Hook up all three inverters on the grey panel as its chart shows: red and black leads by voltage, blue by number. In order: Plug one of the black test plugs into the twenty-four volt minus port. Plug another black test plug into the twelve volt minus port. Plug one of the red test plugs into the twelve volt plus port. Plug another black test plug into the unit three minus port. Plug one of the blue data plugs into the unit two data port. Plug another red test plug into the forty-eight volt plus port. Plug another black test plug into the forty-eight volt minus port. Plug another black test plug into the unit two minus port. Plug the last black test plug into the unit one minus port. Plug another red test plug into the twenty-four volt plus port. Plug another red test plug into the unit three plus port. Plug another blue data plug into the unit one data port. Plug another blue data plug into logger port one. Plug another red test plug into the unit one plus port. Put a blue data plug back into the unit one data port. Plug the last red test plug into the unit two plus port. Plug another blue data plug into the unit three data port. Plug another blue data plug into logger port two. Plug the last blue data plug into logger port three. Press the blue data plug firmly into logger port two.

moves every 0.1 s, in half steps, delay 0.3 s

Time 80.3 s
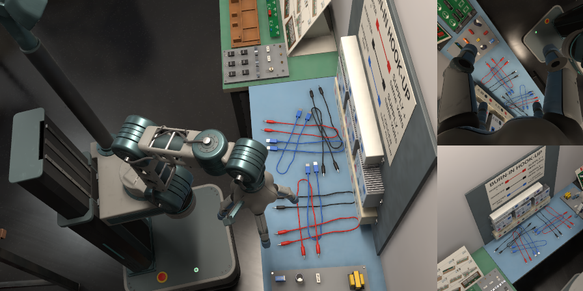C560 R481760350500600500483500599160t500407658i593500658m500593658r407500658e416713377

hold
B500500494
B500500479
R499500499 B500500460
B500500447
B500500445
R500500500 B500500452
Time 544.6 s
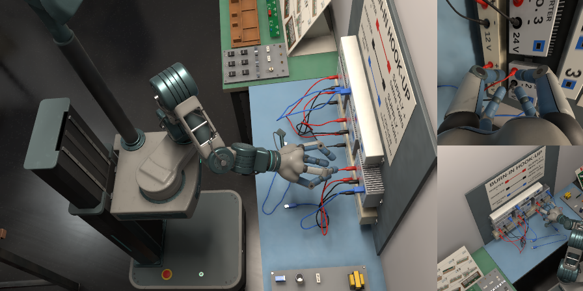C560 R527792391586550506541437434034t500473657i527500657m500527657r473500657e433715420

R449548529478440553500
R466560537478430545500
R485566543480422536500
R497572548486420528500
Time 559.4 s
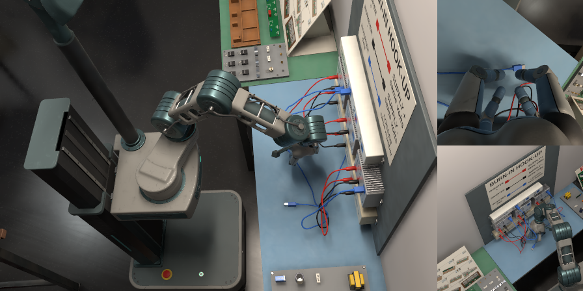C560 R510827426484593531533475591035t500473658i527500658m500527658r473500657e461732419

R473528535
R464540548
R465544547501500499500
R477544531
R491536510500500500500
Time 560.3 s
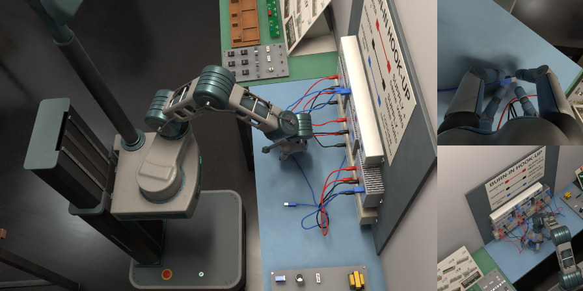C560 R503838436484593532533474591033t500476656i527500658m500527658r475500656e458733424

Rt500517491i470500483m500470483r527500485
Rt500515492r524500486
Rt500522487i474500480m500477483r534500476
R499506501t500523486i472500478r535500474
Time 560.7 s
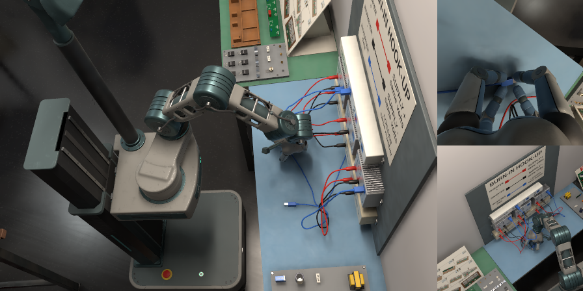C560 R503838436484594532533475591014t500480654i513500652m500513652r480500655e458734424

R499506501m500486489r535500474
R499508501m500498500
hold
hold
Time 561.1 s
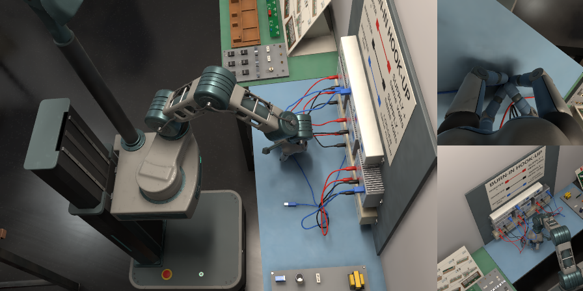C560 R503839436484593532533475591000t500481654i512500651m500490636r481500654e459734424

R499504501
R499502501
R499496501
R499490501t500522487i472500477r535500475
R501480499t500520489i474500480m500502503r533500478
R504472493t500515492i481500486m500508506r526500484
R508474485t500514494i482500488m500509508r525500486
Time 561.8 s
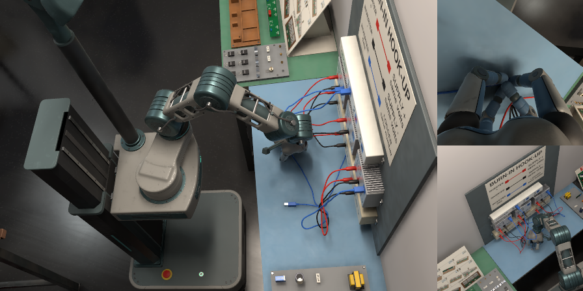C560 R503838436484593532533474591000t500481654i511500651m500490637r481500654e458733424

R509480481t500514493m500508506
R506490487r525500485
hold
hold
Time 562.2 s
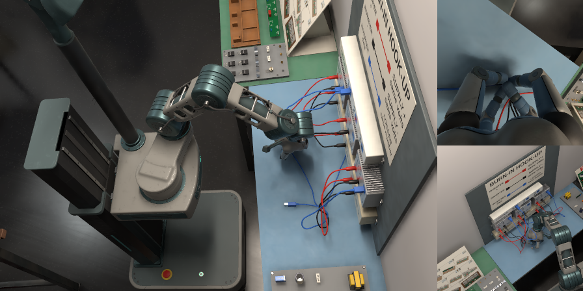C560 R504833434484593532533475591000t500481654i511500652m500493640r480500654e458732423

hold
R495494487
R489486474500498500500
R481476453499496499500
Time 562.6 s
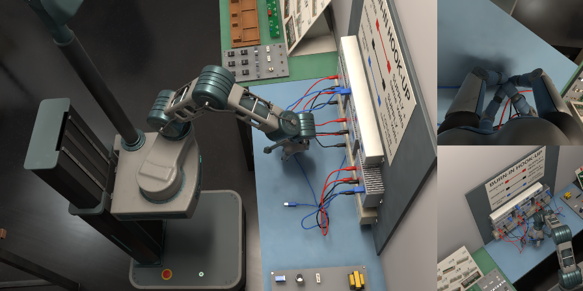C560 R504832433484593532533474591000t500481654i511500652m500493640r480500655e458731423

R473468438499494499500t500513493i482500486
R465456425497494500500e464482483
R462446420497492500500t500516491i478500483m500502502r530500481e461484483
R459434420496488499500t500519489i474500479m500499500r533500477
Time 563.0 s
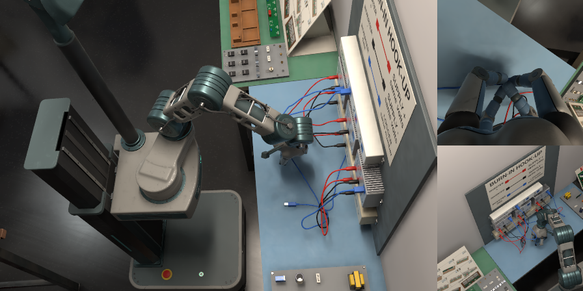C560 R500828425484594531531475592000t500481654i511500652m500493640r480500655e454729421

R459426420494486497500t500521487i471500475m500496497r537500473
R459420420494486497500
R458416421496484499500
R459416420496486499500m500498499
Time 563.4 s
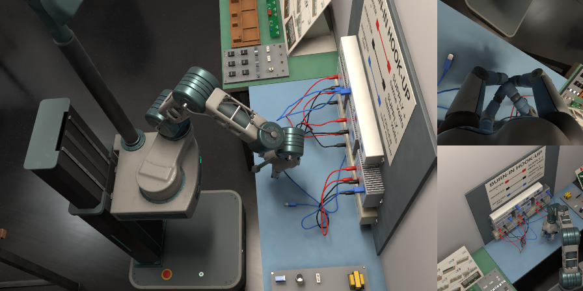C560 R492815408484595527523477594000t500482654i510500651m500492639r480500655e445724418

R459416420496486499500
R461418421496488499500
R464422424496488499500
R470434435496492499500
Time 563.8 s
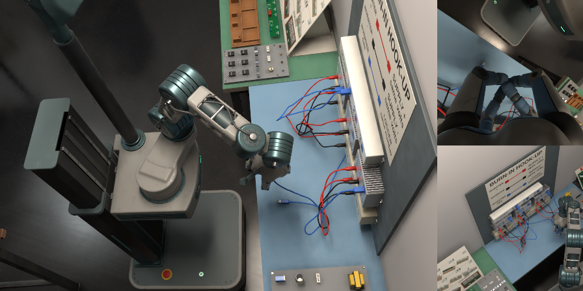C560 R483798391483596523513479597000t500482654i510500651m500492638r480500655e439720417

R476446446497492500500
R481454456500494500500t499520488
R484464461500494500500e499482501
R483474468e493494507
